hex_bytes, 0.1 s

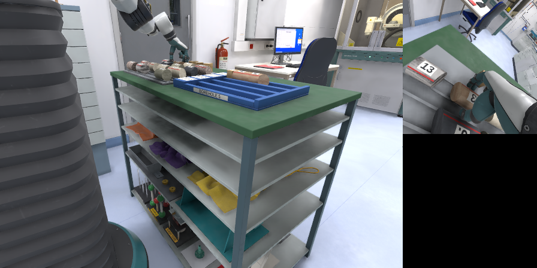R -128 135 1254, -7 100 -5, 79 9 60, 56, tips 15 11 124, 24 82 126, 6 82 126, -10 41 66, -22 39 60. Base. Camera 1060, 0 41 91, 100 -1 0

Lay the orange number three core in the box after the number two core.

800800800800800800694800800800800800800800800800800800800800800800800800800
